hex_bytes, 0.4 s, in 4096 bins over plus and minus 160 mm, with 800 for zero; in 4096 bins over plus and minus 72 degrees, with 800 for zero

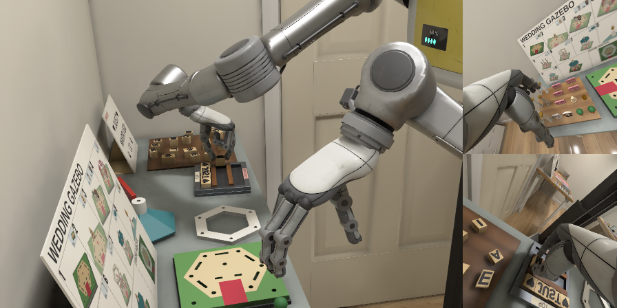R -58 545 1266, 0 100 -3, 100 0 5, 9, tips 16 34 134, 17 69 135, 7 48 68, -11 47 60. L 85 379 574, 0 100 0, 91 0 41, 104, tips 9 10 133, 25 -112 135, 6 -113 135, -11 -113 131. Base. Camera 596, -2 39 92, 100 5 0

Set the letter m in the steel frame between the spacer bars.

8197FC86F800800800FFF7FF7A48127EB859813800800800800800800800800800800800800000800800800800800800800800800800800800800800800
